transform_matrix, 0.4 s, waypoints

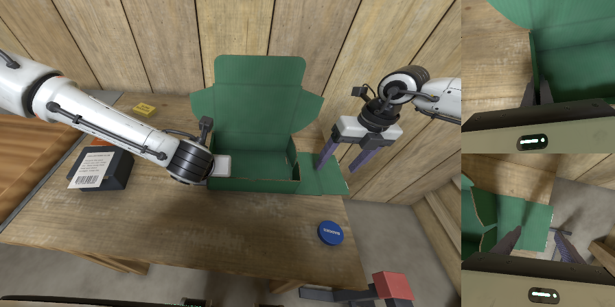R 494 -284 35, 0 6 -100, 1 -100 -6, 90. L 476 85 19, 56 0 -83, 1 -100 0, 9. Base. Camera 145 5 479, 65 4 -76, 6 -100 0
right matrix: 1.000 0.010 0.000 0.494 0.010 -0.998 0.057 -0.284 0.001 -0.057 -0.998 0.035; gripper: 0.090
left matrix: 0.832 0.005 0.555 0.476 0.006 -1.000 0.000 0.085 0.555 0.003 -0.832 0.019; gripper: 0.009
base: 0.000 0.000 0.000

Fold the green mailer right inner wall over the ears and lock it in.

right matrix: 1.000 0.001 0.001 0.492 0.001 -0.999 0.048 -0.279 0.001 -0.048 -0.999 0.019
left matrix: 0.842 0.006 0.539 0.476 0.002 -1.000 0.009 0.086 0.539 -0.006 -0.842 0.006; gripper: 0.000
